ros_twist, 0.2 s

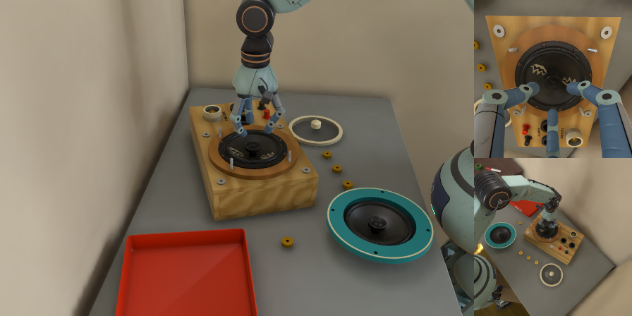R 528 70 164, 0 0 -100, 100 0 0, 48, tips 0 -32 147, 28 16 147, -28 16 146. Base. Camera 318 918 688, 23 -78 -58, -96 -28 1

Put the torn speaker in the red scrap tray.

twist: {linear: {x: 0.000, y: 0.000, z: -0.111}, angular: {x: 0.00, y: 0.00, z: 0.00}}
gripper: {position: 0.048}
thumb: {thumb_x: 0.000, thumb_y: 0.000, thumb_z: 0.000}
index: {index_x: 0.000, index_y: 0.000, index_z: 0.000}
middle: {middle_x: 0.000, middle_y: 0.000, middle_z: 0.000}
cmd_vel: {linear: {x: 0.000, y: 0.000}, angular: {z: 0.00}}
